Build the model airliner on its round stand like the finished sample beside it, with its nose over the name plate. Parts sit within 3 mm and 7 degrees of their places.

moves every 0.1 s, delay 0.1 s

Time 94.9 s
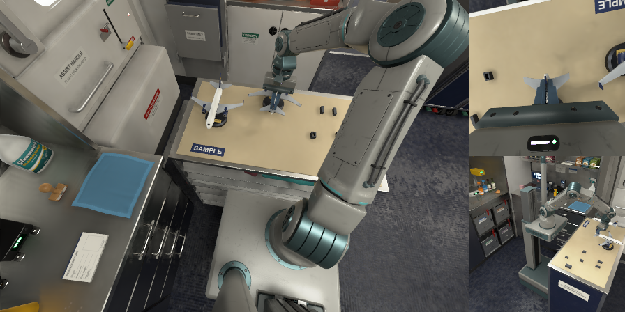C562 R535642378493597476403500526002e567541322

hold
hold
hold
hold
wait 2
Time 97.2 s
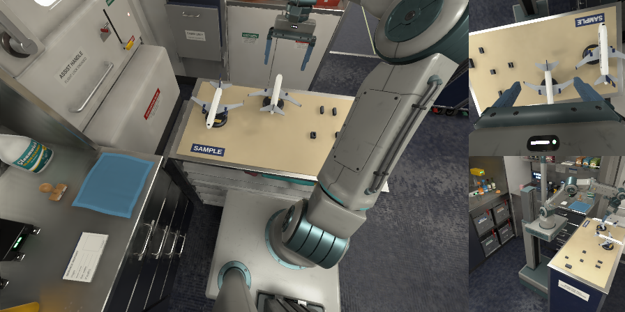C562 R537601386493597477403499525110e562534315

hold
hold
hold
hold
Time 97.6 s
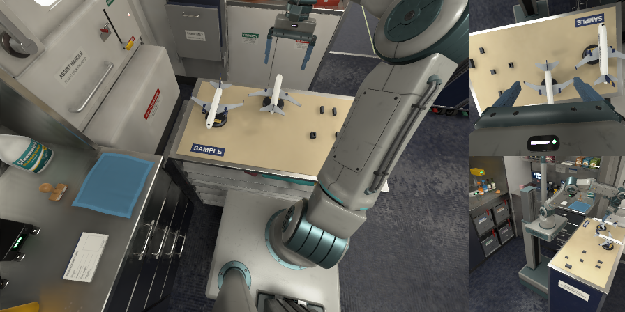C562 R537600386493597477403499525110e562534316

hold
hold
hold
hold
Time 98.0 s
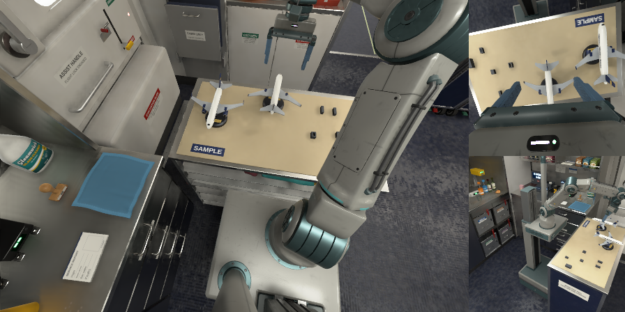C562 R537600386493597477403499525110e562534316

done
